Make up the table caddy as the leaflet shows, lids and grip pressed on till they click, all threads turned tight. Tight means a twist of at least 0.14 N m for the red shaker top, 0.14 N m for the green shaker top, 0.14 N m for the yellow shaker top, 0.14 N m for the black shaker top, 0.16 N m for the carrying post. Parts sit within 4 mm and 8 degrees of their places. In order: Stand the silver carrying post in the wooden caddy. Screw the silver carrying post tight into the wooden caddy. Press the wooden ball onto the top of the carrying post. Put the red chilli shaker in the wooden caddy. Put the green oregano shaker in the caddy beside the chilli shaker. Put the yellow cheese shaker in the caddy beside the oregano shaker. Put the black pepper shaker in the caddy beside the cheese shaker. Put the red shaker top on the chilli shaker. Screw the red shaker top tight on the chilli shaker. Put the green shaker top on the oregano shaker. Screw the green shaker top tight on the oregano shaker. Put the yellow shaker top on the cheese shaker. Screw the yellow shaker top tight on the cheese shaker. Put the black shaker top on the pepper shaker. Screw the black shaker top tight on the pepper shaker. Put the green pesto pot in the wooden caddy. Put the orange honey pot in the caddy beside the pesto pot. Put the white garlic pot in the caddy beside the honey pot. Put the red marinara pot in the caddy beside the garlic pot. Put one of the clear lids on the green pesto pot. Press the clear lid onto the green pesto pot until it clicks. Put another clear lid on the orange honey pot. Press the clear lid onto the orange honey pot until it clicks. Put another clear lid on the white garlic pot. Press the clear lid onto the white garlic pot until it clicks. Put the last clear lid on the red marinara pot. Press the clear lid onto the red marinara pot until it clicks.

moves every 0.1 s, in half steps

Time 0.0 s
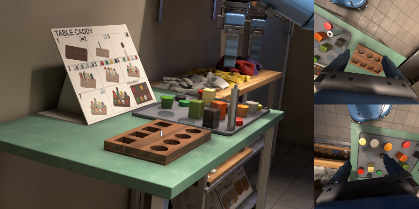C513 R592552704500600500484500401094e668516712 L555543591500600500484500401094e630508602

R500500500500500500460
R506500503500498500460 L509502505500500502500
R515500510500492500460 L520504512501498506500
R533502522500484500460 L542510525501496510500
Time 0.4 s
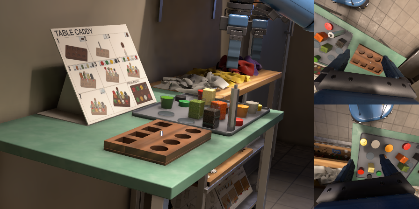C513 R594552705500600500489500401067e669516713 L558544593497600500485500401094e633510603

R553504536500476500463 L566518540502496516500
R575506547500466500500 L591524549503496520500
R591508553500458500500 L609526548502494518500
R599510552500454500500 L618526543502494514500
